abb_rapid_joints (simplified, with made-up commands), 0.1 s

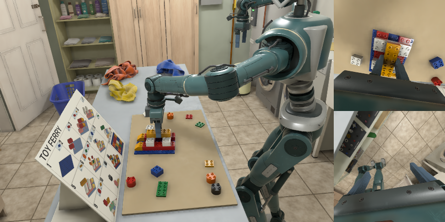R joints -13 117 19 122 -65 80 -142, 346 -333 248, 0 0 -100, 0 -100 0, 110. L joints 92 78 -106 97 -91 75 48, 415 450 70, 1 -1 -100, -48 88 -1, 31. Torso joints 433. Base. Camera -108 1189 644, 48 -74 -47, -85 -52 -5
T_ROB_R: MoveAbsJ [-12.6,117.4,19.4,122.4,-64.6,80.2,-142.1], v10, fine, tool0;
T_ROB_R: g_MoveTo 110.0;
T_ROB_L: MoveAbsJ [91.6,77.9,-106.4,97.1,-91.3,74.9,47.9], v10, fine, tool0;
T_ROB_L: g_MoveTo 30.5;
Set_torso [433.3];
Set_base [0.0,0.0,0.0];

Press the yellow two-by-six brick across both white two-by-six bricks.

T_ROB_R: MoveAbsJ [-12.5,117.3,19.4,122.4,-64.6,80.2,-142.1], v10, fine, tool0;
T_ROB_L: MoveAbsJ [91.6,77.8,-106.3,96.8,-91.0,75.1,47.6], v20, fine, tool0;
T_ROB_L: g_MoveTo 20.5;
Set_base [-0.2,0.1,0.0];
